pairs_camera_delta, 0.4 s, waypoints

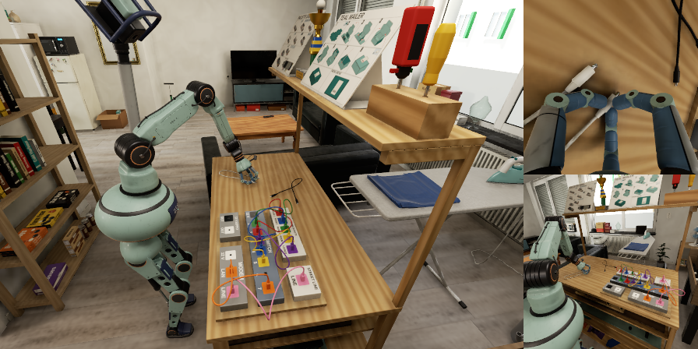R -50 45 1430, 48 85 21, -2 25 -97, 10, tips 0 -15 132, 10 6 131, -11 7 132. Base. Camera 1580, 0 -87 -50

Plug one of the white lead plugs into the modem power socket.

position x=+0 y=-13 z=-8 rotation rx=+0.0 ry=-0.4 rz=-0.3 grip=-10 thumb thumb_x=+0 thumb_y=+4 thumb_z=-2 index index_x=-3 index_y=-1 index_z=+0 middle middle_x=+4 middle_y=-3 middle_z=-3 | base forward=+0 left=+0 turn_left=+0.0
